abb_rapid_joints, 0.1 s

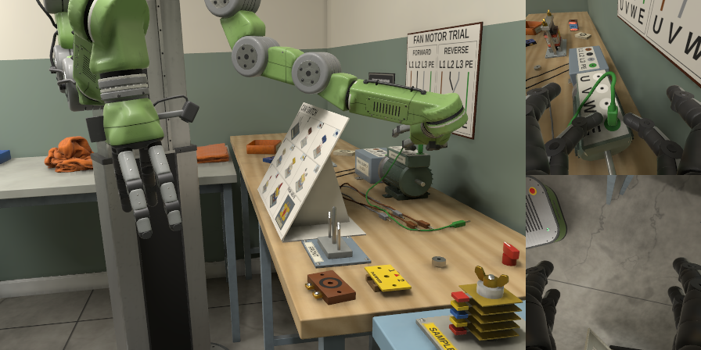R joints 10 -2 71 45 130 140 129, 554 -259 195, 8 6 -100, 98 -20 7, 126, tips 18 -74 147, 18 74 147, -18 74 147, -18 -74 147. L joints 22 24 40 16 68 135 -31, 405 562 166, -65 65 -39, 71 71 -1, 116, tips 19 66 147, 18 -66 147, -18 -20 146, -18 20 146. Torso joints 819. Base. Camera 1109 -466 381, -79 57 -24, 59 81 -4
T_ROB_R: MoveAbsJ [9.6,-2.5,70.8,45.0,130.0,140.4,128.9], vmax, fine, tool0;
T_ROB_R: g_MoveTo 126.1;
T_ROB_R: Set_thumb [18.4,-73.9,146.7];
T_ROB_R: Set_index [18.4,73.7,146.7];
T_ROB_R: Set_middle [-18.4,73.7,146.7];
T_ROB_R: Set_ring [-18.4,-73.7,146.7];
T_ROB_L: MoveAbsJ [22.5,23.5,39.6,16.4,67.7,134.7,-31.5], vmax, fine, tool0;
T_ROB_L: g_MoveTo 116.1;
T_ROB_L: Set_thumb [18.9,66.2,146.7];
T_ROB_L: Set_index [18.4,-65.8,146.7];
T_ROB_L: Set_middle [-18.4,-19.6,146.4];
T_ROB_L: Set_ring [-18.4,20.0,146.3];
Set_torso [818.6];
Set_base [0.0,0.0,0.0];

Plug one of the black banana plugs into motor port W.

T_ROB_R: MoveAbsJ [9.6,-2.4,70.7,45.0,130.1,140.4,128.9], vmax, fine, tool0;
T_ROB_R: Set_ring [-18.4,-73.6,146.7];
T_ROB_L: MoveAbsJ [21.7,24.2,39.9,15.6,67.0,136.0,-32.1], vmax, fine, tool0;
T_ROB_L: g_MoveTo 96.2;
T_ROB_L: Set_thumb [18.9,47.2,146.7];
T_ROB_L: Set_index [18.4,-57.8,146.7];
T_ROB_L: Set_middle [-18.4,-19.4,146.4];
T_ROB_L: Set_ring [-18.4,20.0,146.4];
Set_base [-0.1,0.0,0.0];
